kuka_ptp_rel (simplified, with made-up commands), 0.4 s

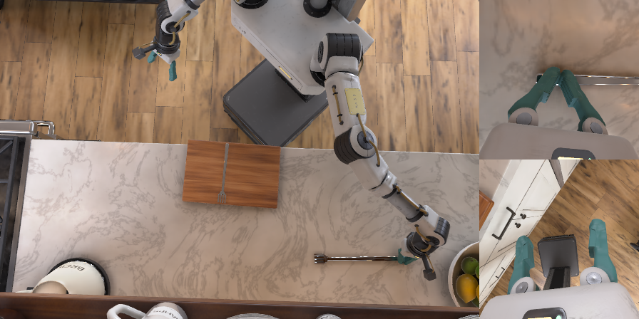R joints -90 20 -95 127 -139 -36 -37, 444 -156 155, 41 4 -91, 10 -99 0, 72. L joints 45 82 -71 56 -81 -67 -69, 295 756 21, 37 27 -89, 59 -81 0, 0. Torso joints 687. Camera 601 336 1243, -12 -12 -99, -73 68 1

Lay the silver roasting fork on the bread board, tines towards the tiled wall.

L: PTP_REL {A1 -4.98, A2 -3.40, A3 0.97, A4 13.55, A5 1.50, A6 -2.85, A7 -13.33}
